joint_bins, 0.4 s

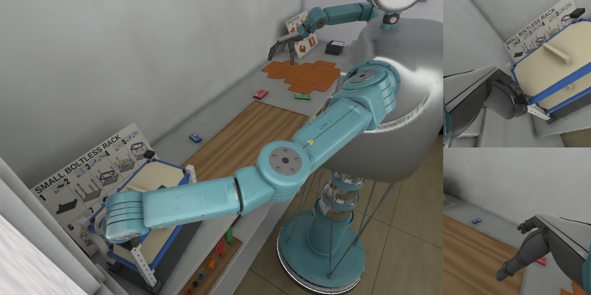R joints 57 91 -54 133 69 -50 67, 411 -301 354, 8 39 -92, 99 -15 2, 96, tips 15 -12 123, 21 106 124, 4 106 125. L joints 65 71 -47 35 97 -65 -36, 455 696 288, -1 -10 -99, -99 -13 3, 22, tips 12 -24 124, 21 -60 125, 4 -62 124. Torso joints 406. Base. Camera 77 848 835, 39 -65 -65, -88 -47 -6

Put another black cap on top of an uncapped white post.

128 128 128 128 128 128 128 255 128 128 128 128 128 128 128 128 128 127 128 128 128 128 129 127 21 129 135 129 128 120 129 128 120 129 128 128 128 128
